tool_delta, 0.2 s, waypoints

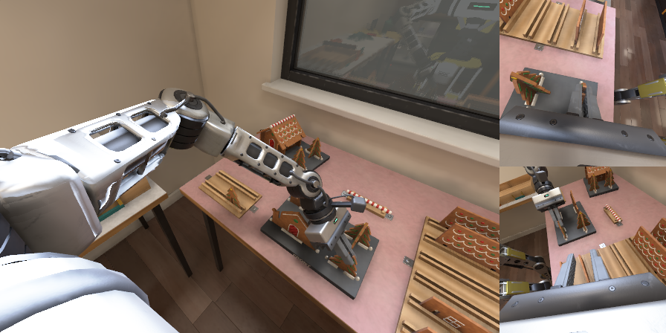R 452 382 97, -52 57 63, 77 0 64, 28. L 233 487 217, 54 70 -46, -65 0 -76, 6. Base. Camera 565, 0 67 74, 100 0 0

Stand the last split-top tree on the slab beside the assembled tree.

R500500500 L500500500500500500523 B500500500
